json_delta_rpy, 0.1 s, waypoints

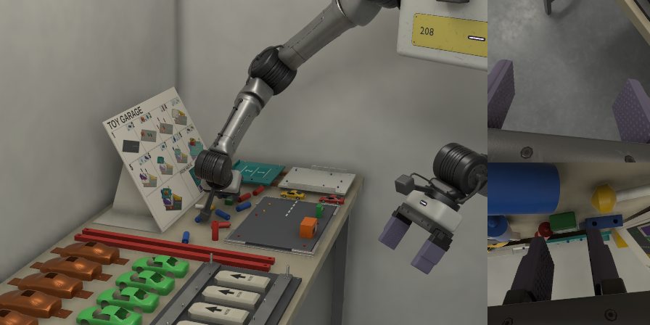R 276 -511 39, -64 -42 -64, 55 -84 0, 34. L 466 198 181, 54 -19 -82, -34 -94 0, 94. Base. Camera 1451 893 724, -62 -72 -31, -76 65 2

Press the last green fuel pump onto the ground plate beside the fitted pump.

{"right": {"position": {"x": -0.7, "y": 0.9, "z": -14.1}, "rotation": {"roll": 0.5, "pitch": -0.2, "yaw": 0.0}}, "left": {"position": {"x": 0.0, "y": 0.1, "z": 0.6}, "rotation": {"roll": -0.1, "pitch": 0.4, "yaw": 0.1}}, "base": {"forward": 0.2, "left": 0.0, "turn_left": 0.0}}
